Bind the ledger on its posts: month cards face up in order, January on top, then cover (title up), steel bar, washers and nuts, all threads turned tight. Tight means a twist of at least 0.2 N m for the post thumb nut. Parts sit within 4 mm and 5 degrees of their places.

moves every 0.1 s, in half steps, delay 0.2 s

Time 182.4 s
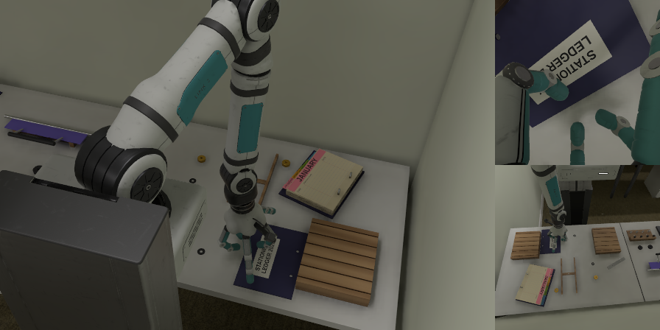C544 R504777463509600497404509527044t500470633i611464631m517525633r482524633l387463629e501613467

R500502498
hold
hold
R500506498
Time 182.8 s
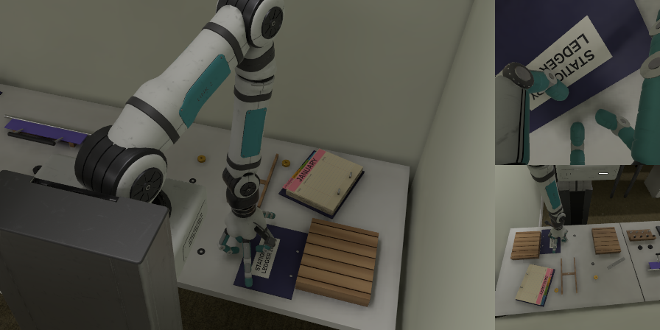C544 R504779463508600497404509528044t500470633i611464631m517525633r482524633l387463629e501615467

R500516498
R502522498
R506520497
R508512497
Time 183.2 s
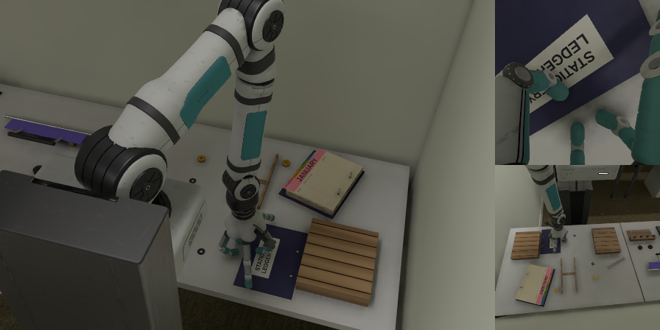C544 R504782463508600498404509528044t500470633i611464631m517525633r482524633l387463629e502618468

R510504500
R514502498m501500501
R516502496
R514502496
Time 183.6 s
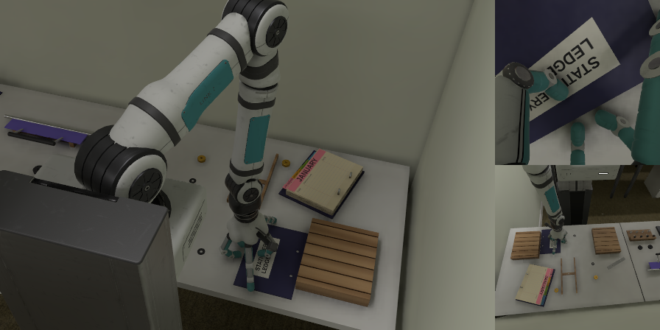C544 R506784462508600498404508528043t500470633i611464631m517524632r483524632l387463629e504619467

R510502497r499500501
R510496497
R510488497500504498500m502498501r499498501
R508476497500508498500m502496500r498496500
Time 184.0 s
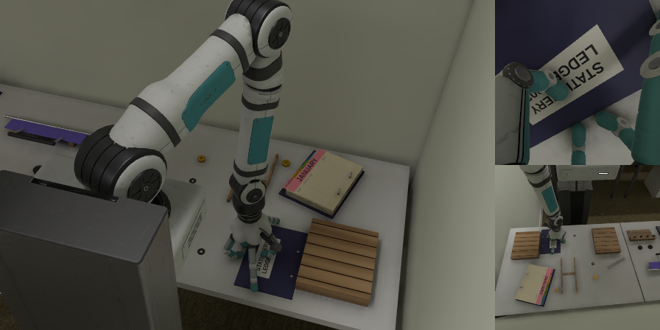C544 R507783462507600497404508528047t500470633i611464631m517527633r483527633l387463629e505619466

R506464497497508494500
R506462499496506486500m501494498r499493498
R508464499495506481500m501493498r499492498
R510466498494506477500r499491497
